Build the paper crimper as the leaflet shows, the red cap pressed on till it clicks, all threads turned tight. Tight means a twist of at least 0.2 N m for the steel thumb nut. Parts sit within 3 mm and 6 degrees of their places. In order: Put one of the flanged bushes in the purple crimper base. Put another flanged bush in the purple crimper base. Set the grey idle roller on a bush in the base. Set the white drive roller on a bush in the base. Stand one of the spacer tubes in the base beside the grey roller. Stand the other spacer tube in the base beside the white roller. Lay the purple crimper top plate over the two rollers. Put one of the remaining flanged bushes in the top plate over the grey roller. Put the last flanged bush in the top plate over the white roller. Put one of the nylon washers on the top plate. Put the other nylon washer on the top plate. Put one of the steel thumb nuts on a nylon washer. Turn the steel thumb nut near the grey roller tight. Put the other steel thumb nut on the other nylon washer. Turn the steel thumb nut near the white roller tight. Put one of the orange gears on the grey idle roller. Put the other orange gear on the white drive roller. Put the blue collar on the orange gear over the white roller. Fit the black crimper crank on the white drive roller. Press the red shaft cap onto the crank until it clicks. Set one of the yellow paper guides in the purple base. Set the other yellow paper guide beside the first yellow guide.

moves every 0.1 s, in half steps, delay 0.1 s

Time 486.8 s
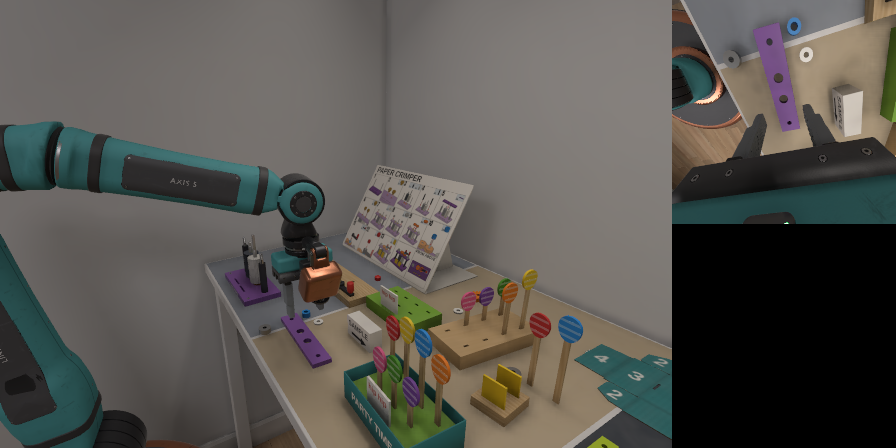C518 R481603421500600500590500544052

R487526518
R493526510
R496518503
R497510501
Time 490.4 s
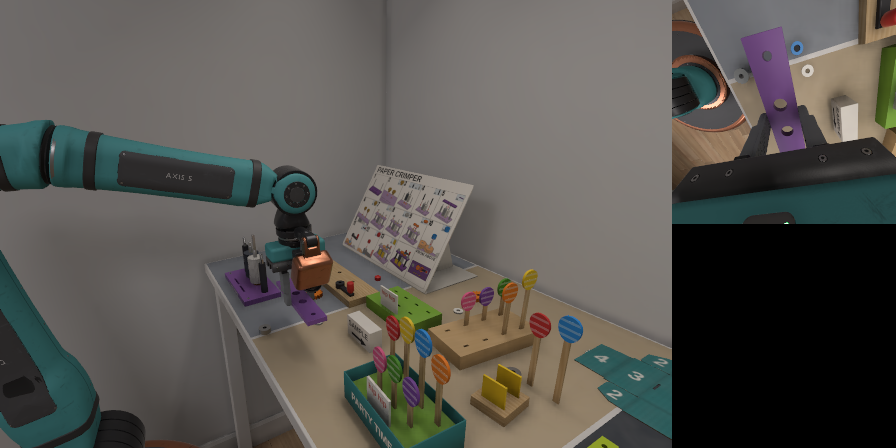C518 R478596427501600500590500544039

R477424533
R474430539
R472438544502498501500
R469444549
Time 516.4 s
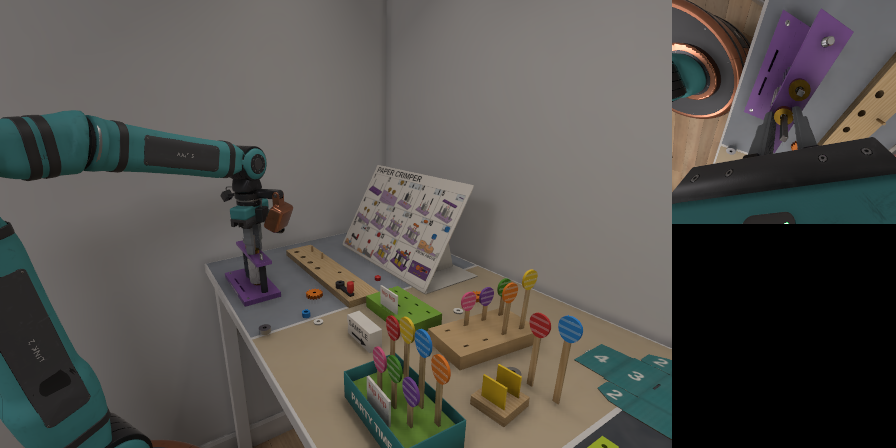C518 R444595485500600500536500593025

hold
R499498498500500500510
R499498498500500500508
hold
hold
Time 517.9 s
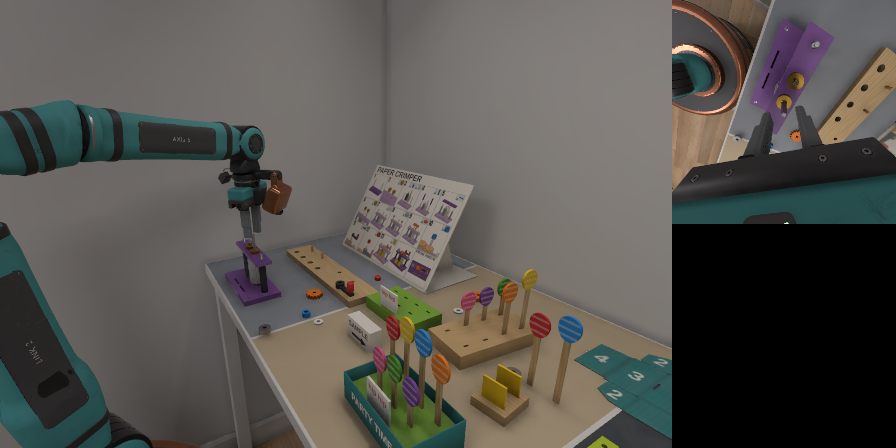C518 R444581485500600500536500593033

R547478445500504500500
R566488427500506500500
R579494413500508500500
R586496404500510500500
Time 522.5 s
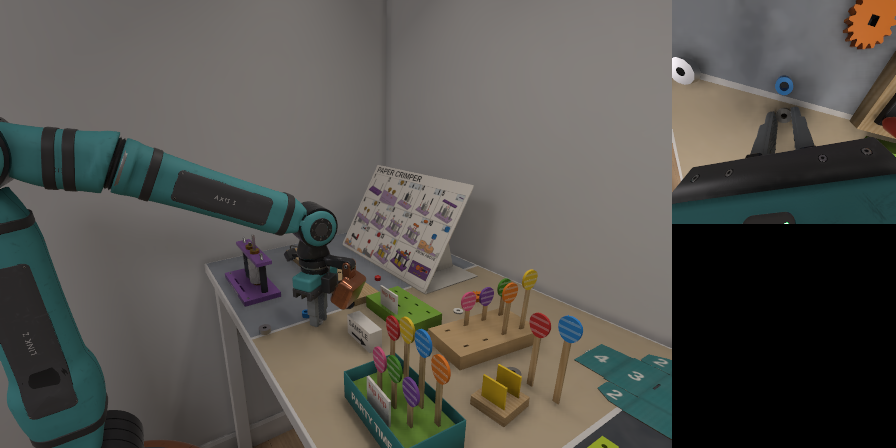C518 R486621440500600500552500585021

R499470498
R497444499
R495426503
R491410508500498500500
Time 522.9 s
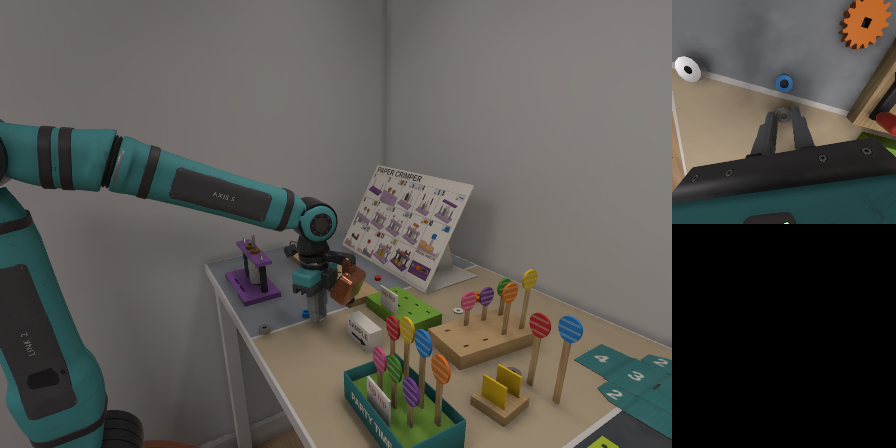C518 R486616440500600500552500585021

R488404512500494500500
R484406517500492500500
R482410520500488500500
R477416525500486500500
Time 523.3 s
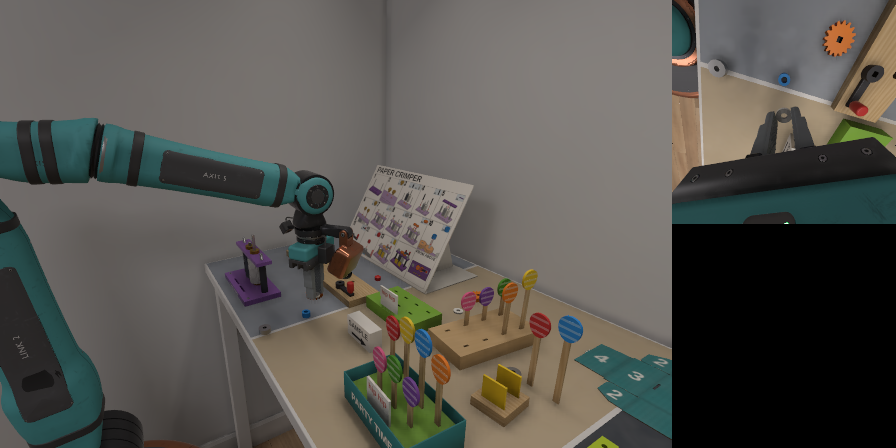C518 R485601442500600500550500587021

R473420529501486502500
R467430536501486502500
R464436540500484500500
R460444546500484500500
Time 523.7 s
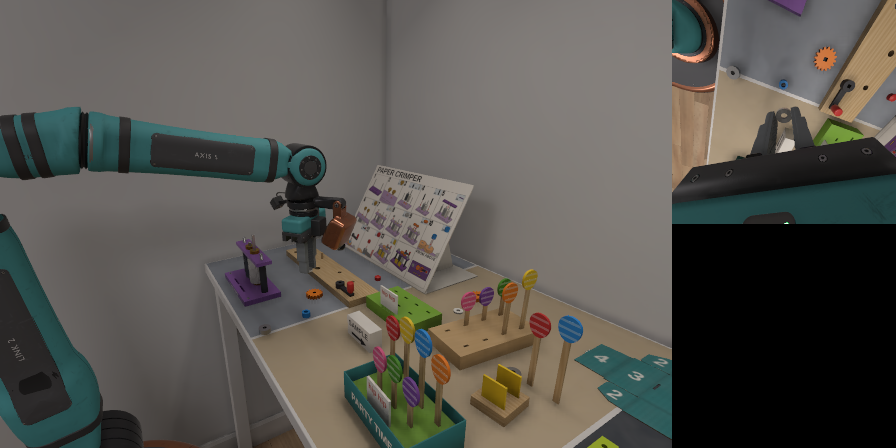C518 R481590446500600500544500590021

R457448550500482500500
R454456555501482502500
R450462559503480501500
R446470562503480501500
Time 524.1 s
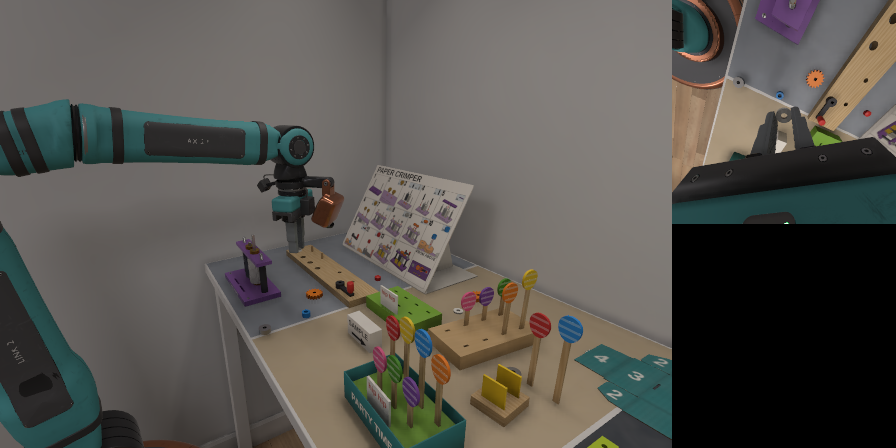C518 R475581454500600499534501594021

R441474568502478499500
R435480576500476500500
R429486583500474500500
R423492592500472502500
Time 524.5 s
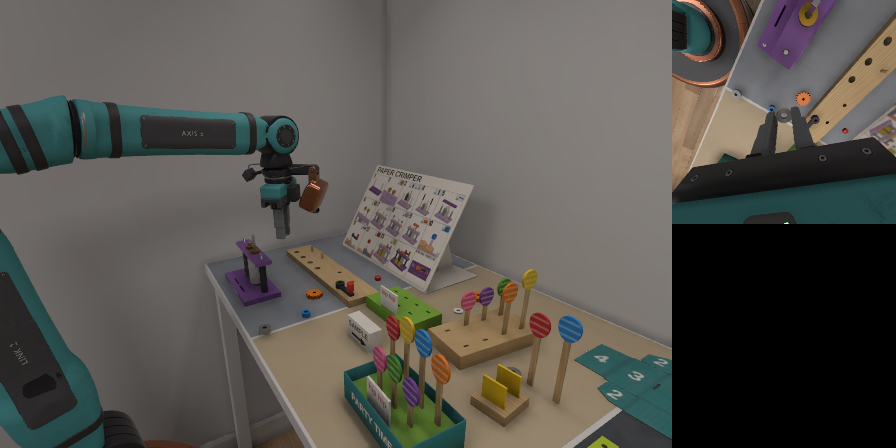C518 R464576467501600500521500598021

R417496597500470502500
R412498602502470502500
R413498604502470502500
R414502602502472502500
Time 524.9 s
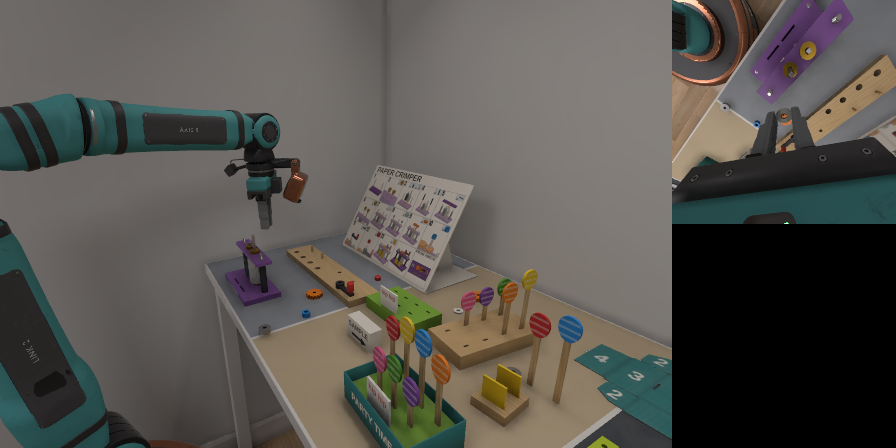C518 R451576483501600499504501600021

R418506598500476502500
R426516586500480500500
R438526575502484500500
R451538556502486500500
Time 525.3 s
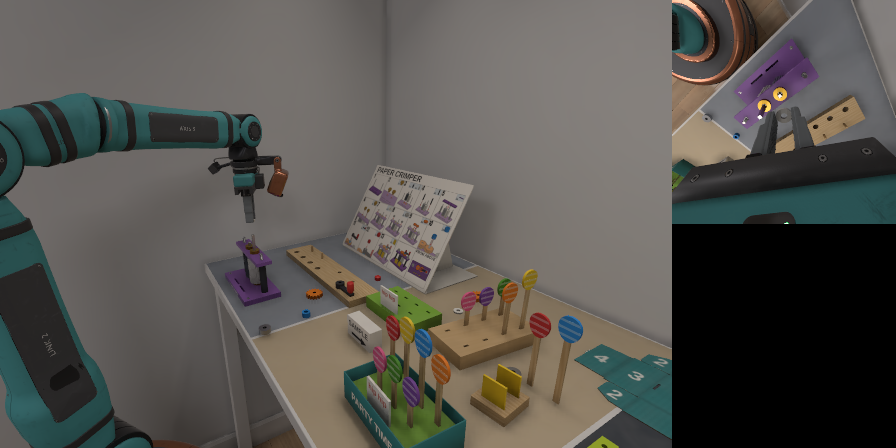C518 R439577498500600499492501600021

R465546541502490502500
R479544524
R490534511
R496522501
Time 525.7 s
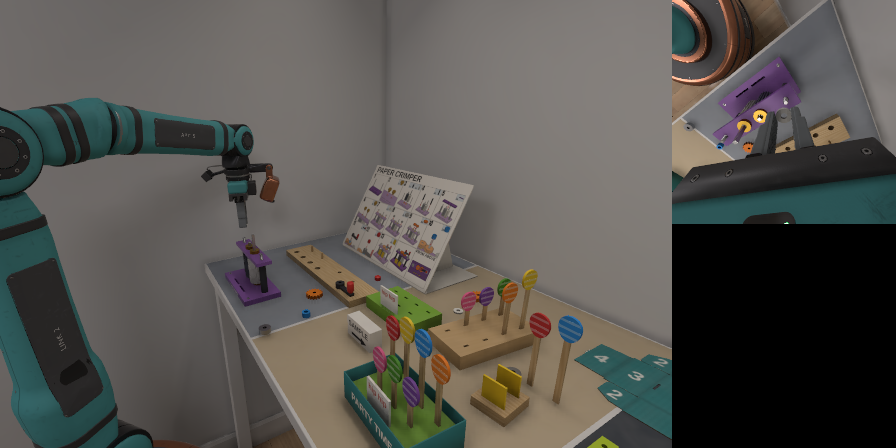C518 R432585506500600500485500599021

hold
R500504498
hold
hold
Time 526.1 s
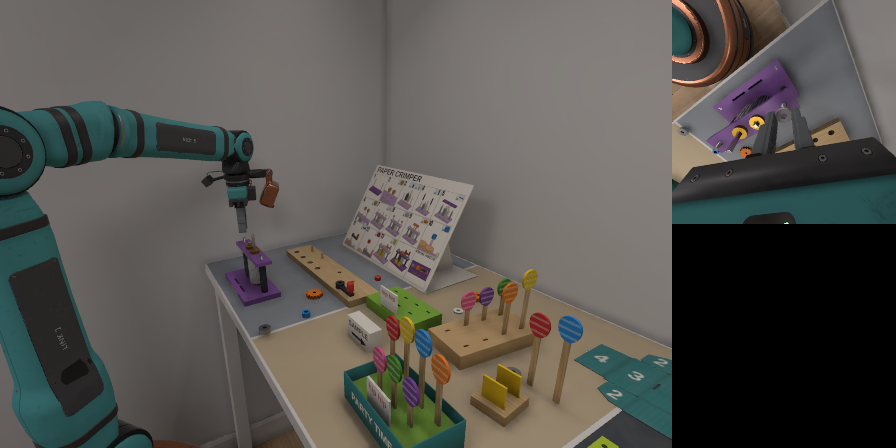C518 R432587506500600500485500599021

hold
R498498498
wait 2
R498506498500500498500
R498514498
R498522498
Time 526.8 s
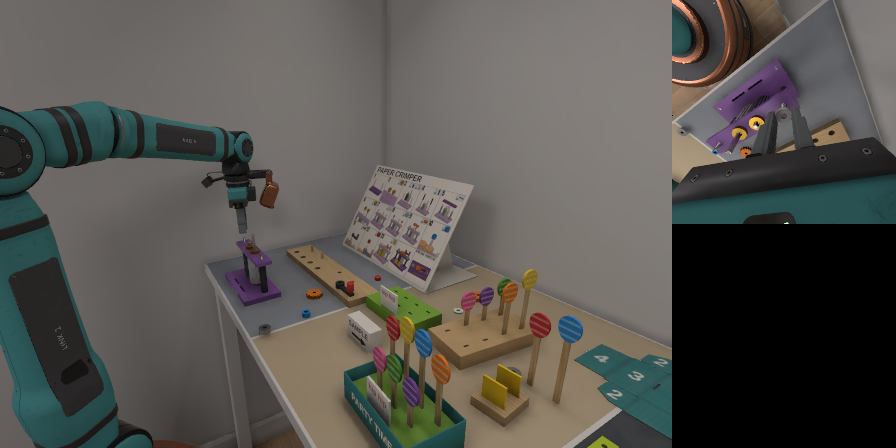C518 R432588506500600500485500599021

R500524498
R500526498
R500524498
R500522498
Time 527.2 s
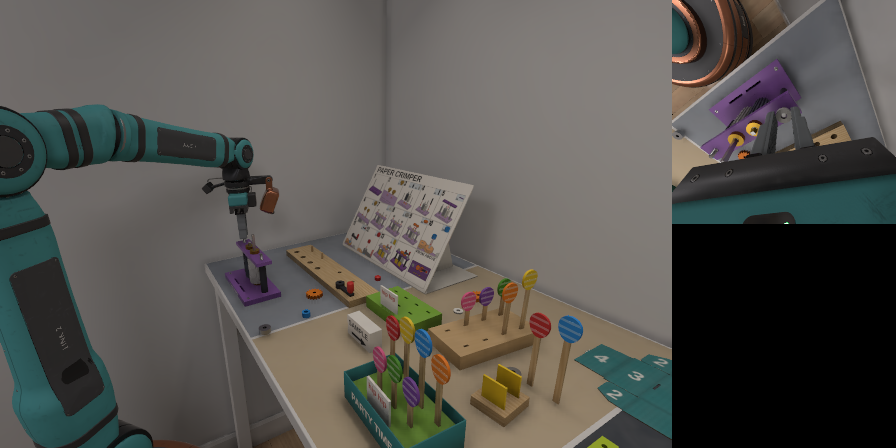C518 R432592506501600500485500599021

R500518498
R498512498
R498506498
hold
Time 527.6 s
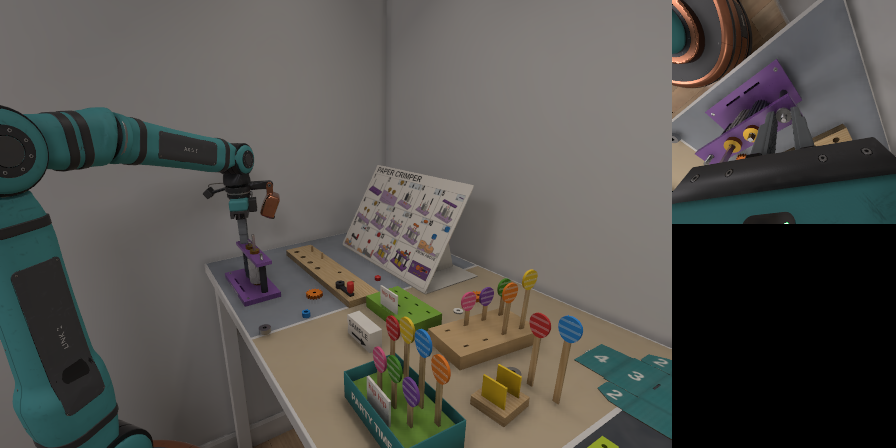C518 R432595506501600500485500599021

hold
R500498498500500500510
R500498498500500500508
hold
hold
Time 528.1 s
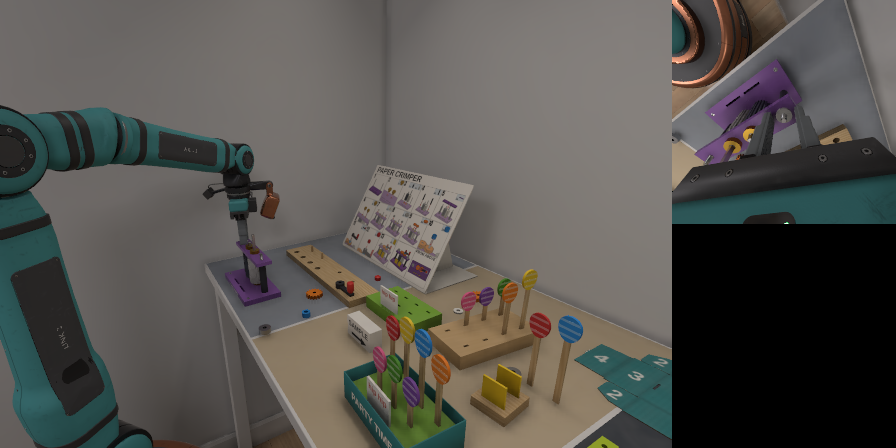C518 R432595506501600500485500599029

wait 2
R498484498
R500468498
R507454495
R520450491
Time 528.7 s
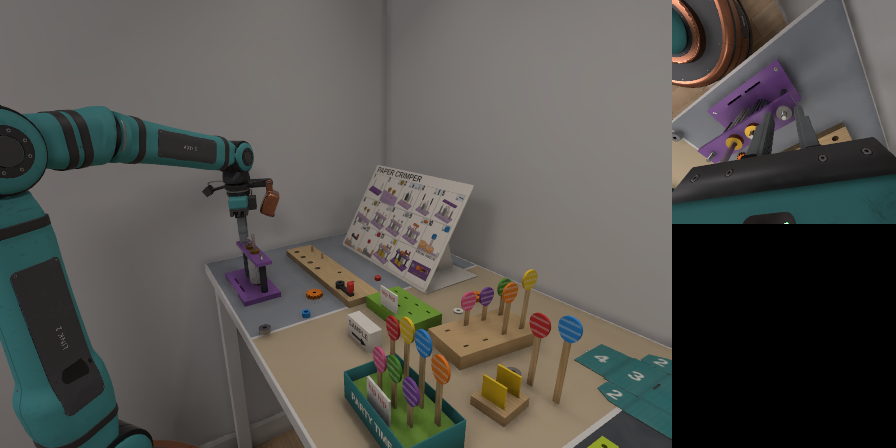C518 R432592506501600500485500599029

R544456478
R572464466500502500503
R598478454
R617486447500504500500
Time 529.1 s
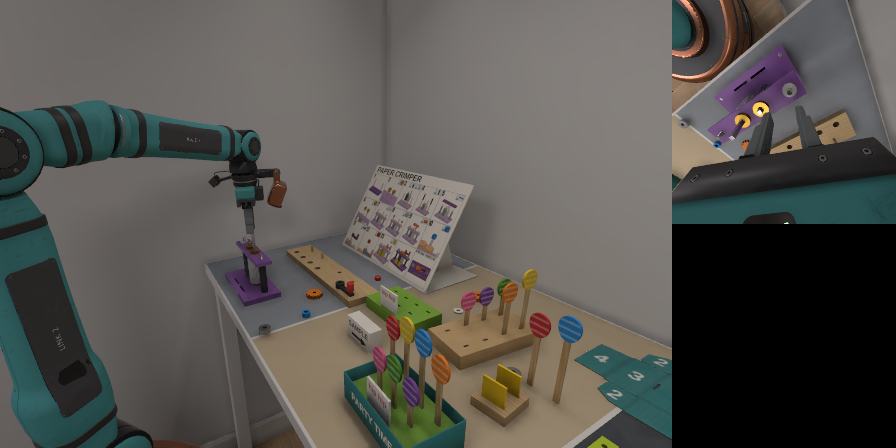C518 R442585502500600500486500599032

R626494441
R632496440500504498500
R631498439500504498500
R633498439500506498500
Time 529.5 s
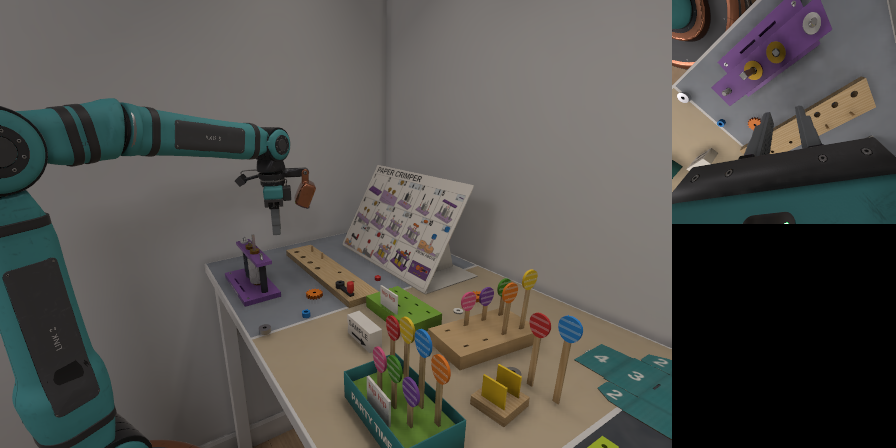C518 R461585494500600500487500599032

R633498438
R634498439498506500500
R633498440498506498500
R633498441498506498500
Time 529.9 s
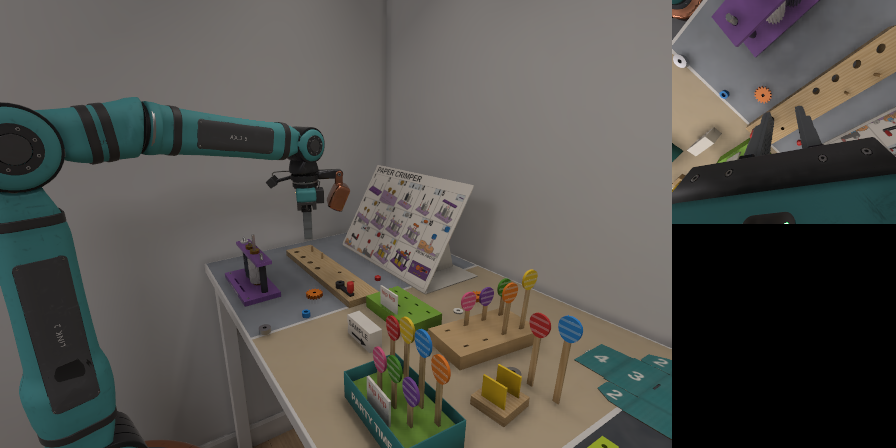C518 R485585483500600500491500600032

R632498440500506498500
R633498439500506498500
R633498440500506500500
R632500440500506500500
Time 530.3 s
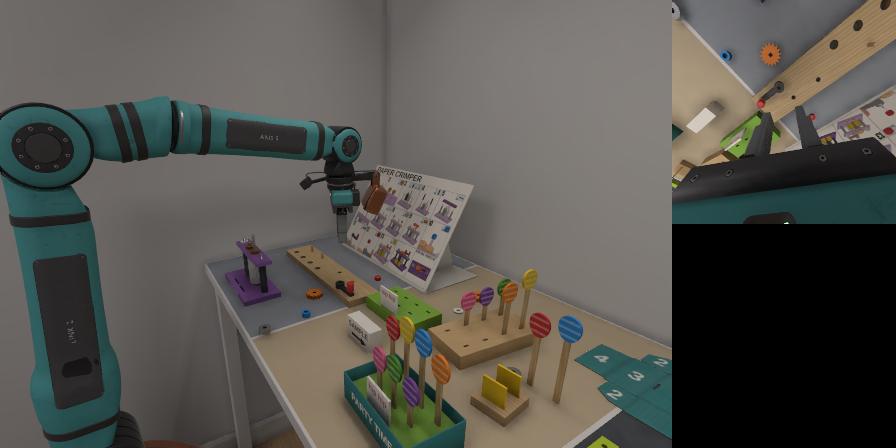C518 R504585474500600500494500600032

R631500441500506498500
R633502440498506498500
R630504441
R630510442498504498500
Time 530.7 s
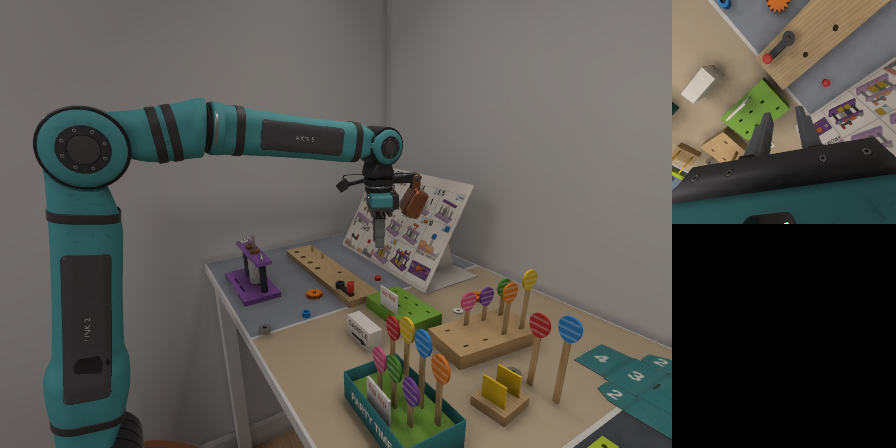C518 R526585465500600500497500600032

R625516443500504498500
R619524446500506500500
R609532449
R600540454
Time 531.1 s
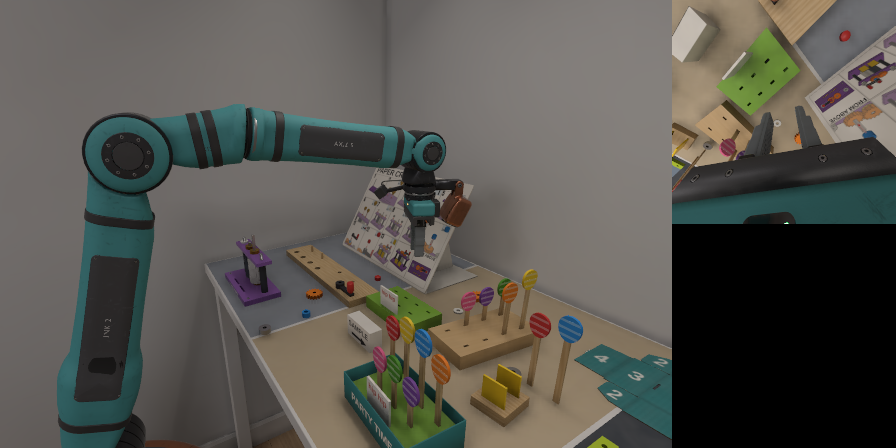C518 R547588455500600501500499600032

R586548460500502498500
R572554466500504498500
R558562473
R548570477
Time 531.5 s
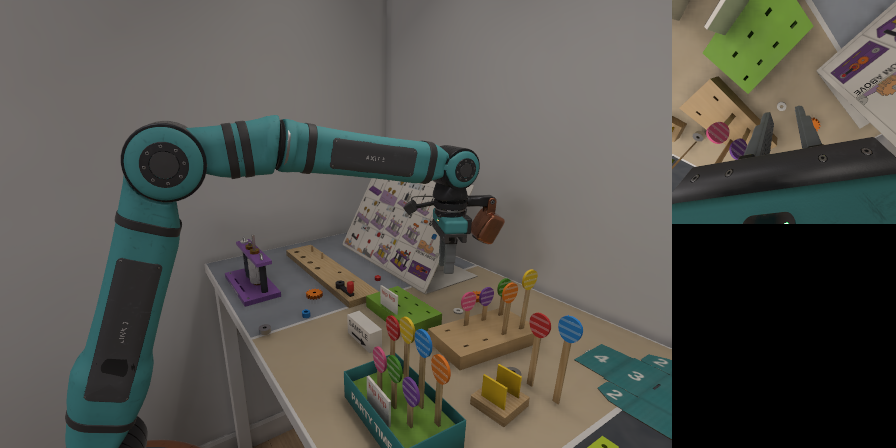C518 R562597449500600501502499600032

R534576485
R522576489
R512564494
R504548496
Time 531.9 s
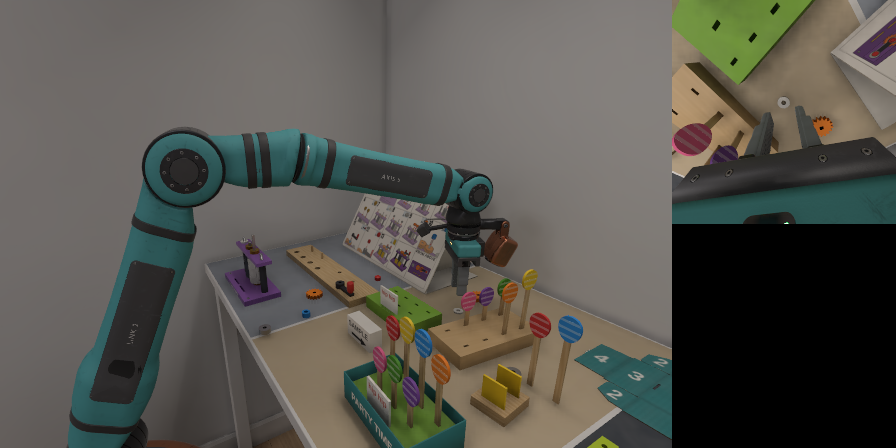C518 R568609446500600500502500600032

R500526498
R498512500
hold
hold
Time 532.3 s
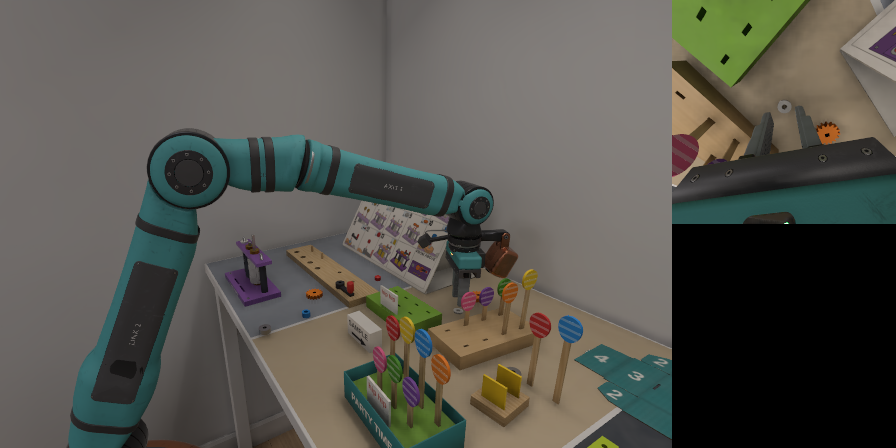C518 R568614446500600500502500600032

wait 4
R496496500
hold
hold
R496504502
R496514502
R496524502
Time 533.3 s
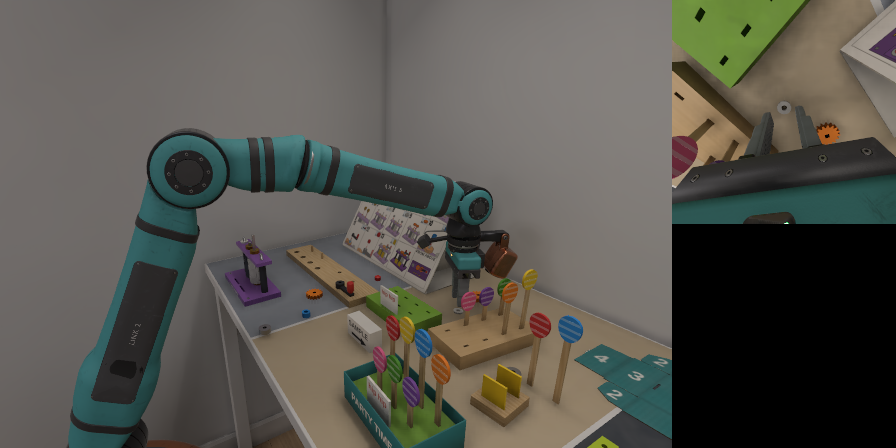C518 R568615446500600500502500600032

R498528500
R498526500
R498520500
R498512500
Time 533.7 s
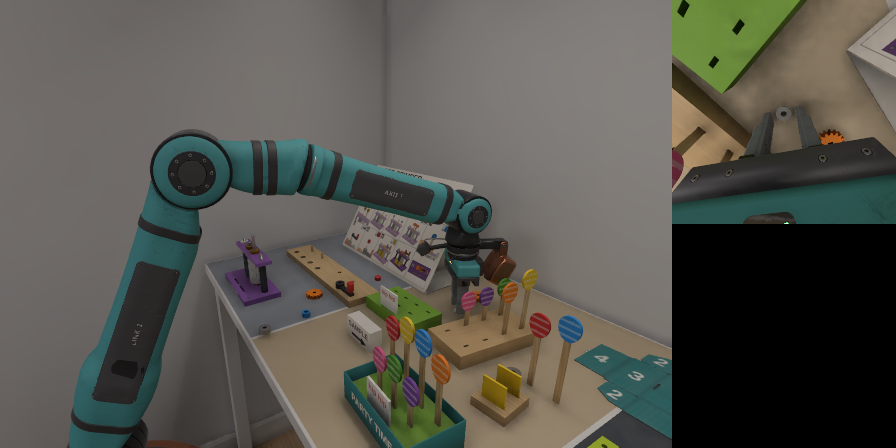C518 R568620447500600500502500600032

hold
hold
R498496500500500500482
hold
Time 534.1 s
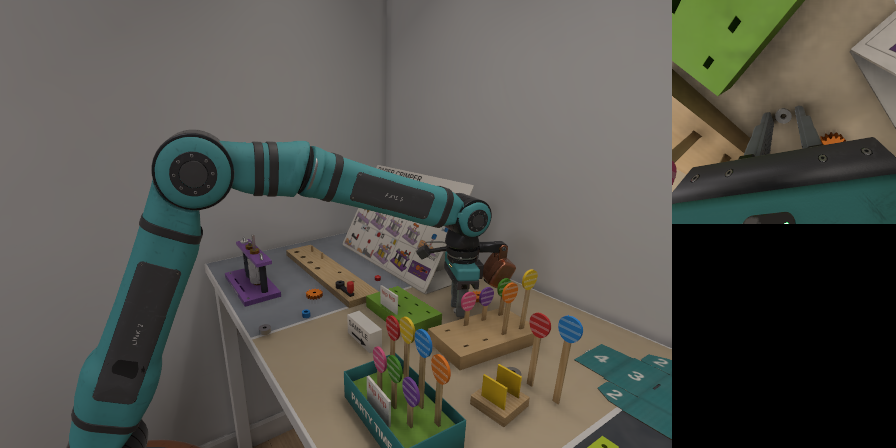C518 R568621447500600500502500600026

hold
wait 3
R496484500
R496466500
R492440500
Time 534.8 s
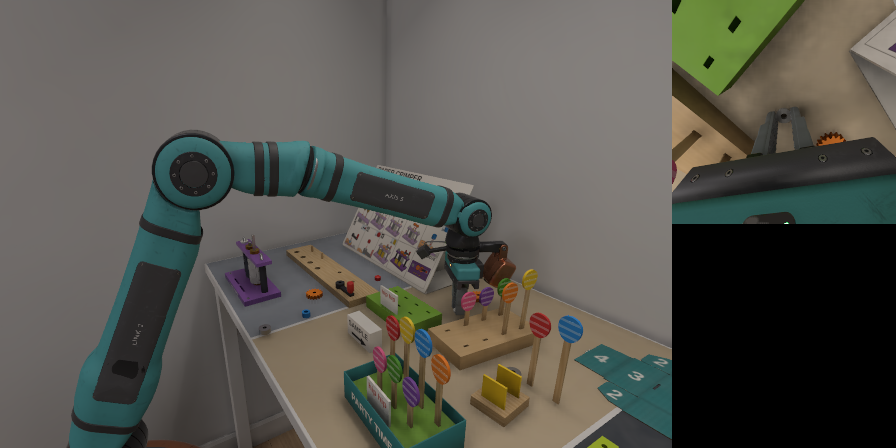C518 R568621447500600500502500600019

R490420500
R484408502
R476406505500498500500
R466408507500494500500
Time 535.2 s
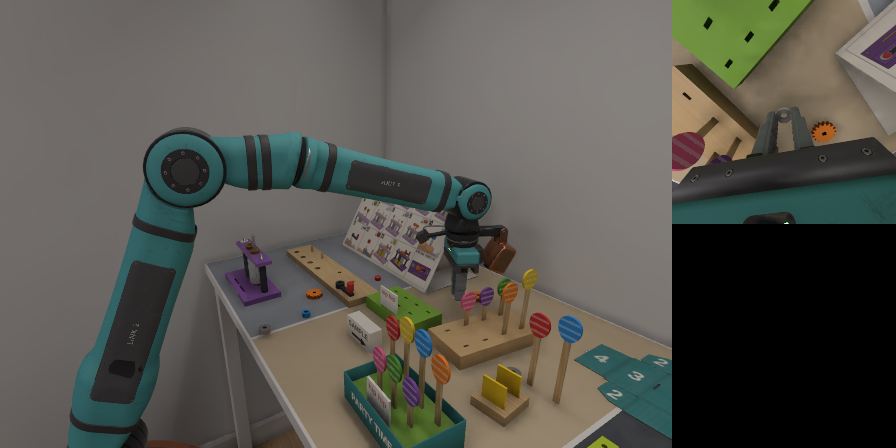C518 R566608447500600500502500600019

R458412509500492500500
R450418511500490500500
R442424514500490500500
R434430515500490500500
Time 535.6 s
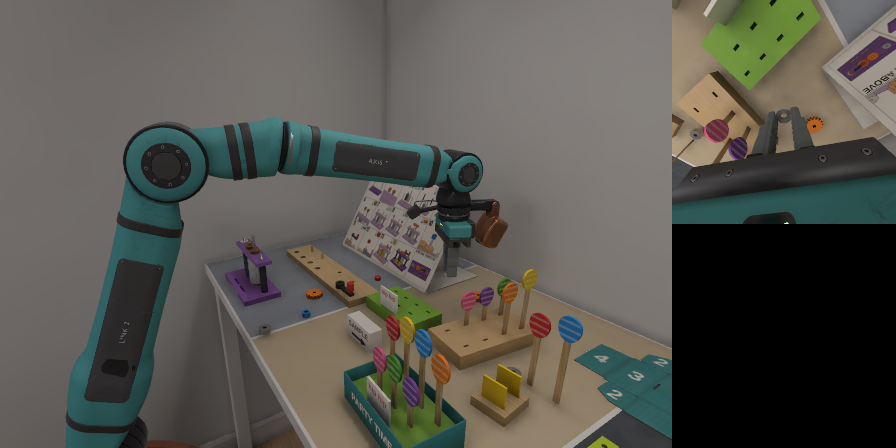C518 R561596448500600500499500600019

R424436516500488500500
R415442518500486500500
R407448520500486500500
R400458522500484500500
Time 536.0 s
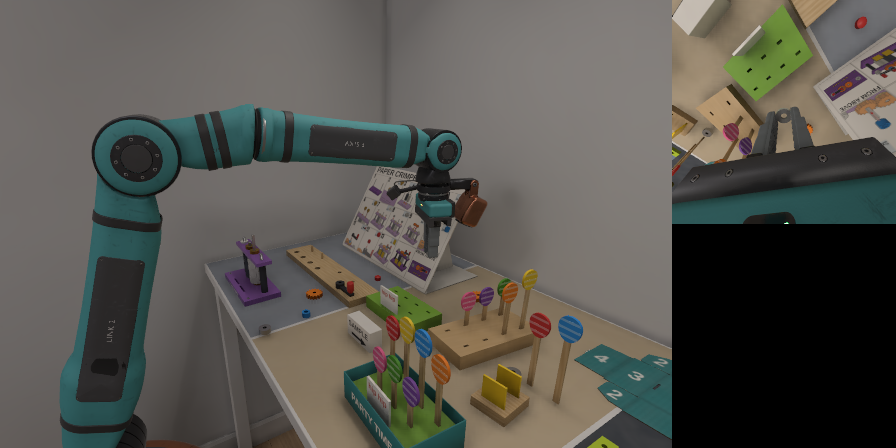C518 R547584451500600500491500600019

R393462523500484500500
R384470526500482500500
R376474528500482500500
R369480530500480500500
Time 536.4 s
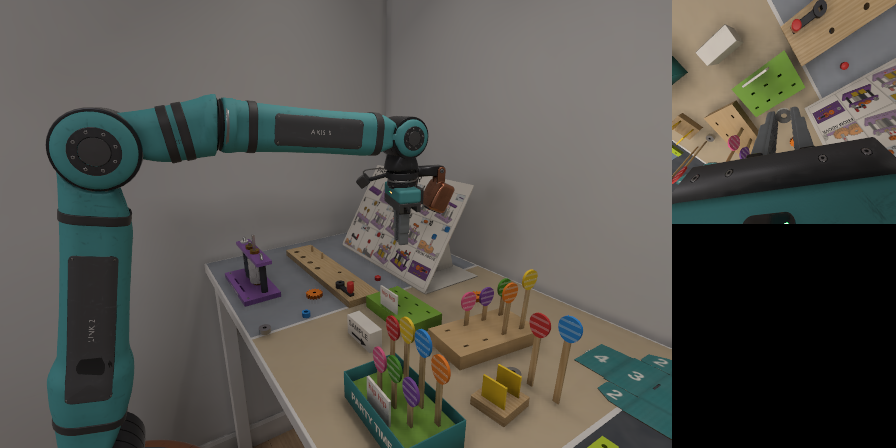C518 R530579455501600500481500598019

R363486529500478502500
R359492531500478502500
R357496530499478502500
R357496532502478501500
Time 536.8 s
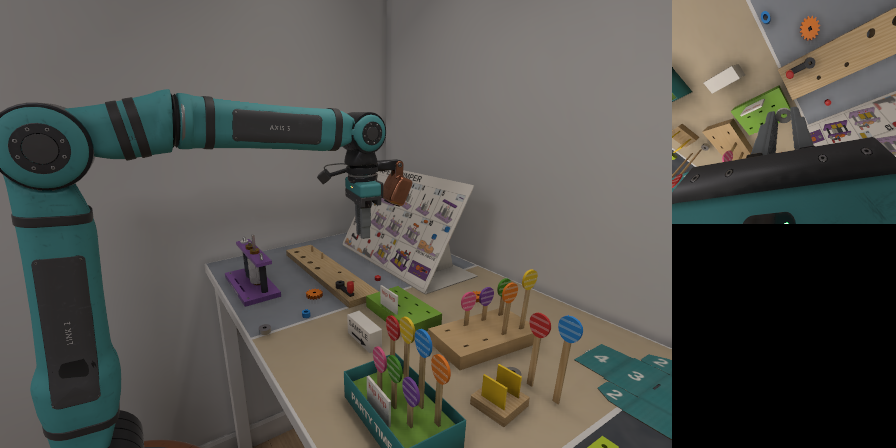C518 R508577460500600499469501595019

R357496530502478501500
R358496530502478501500
R358498530500478500500
R359500531500480500500
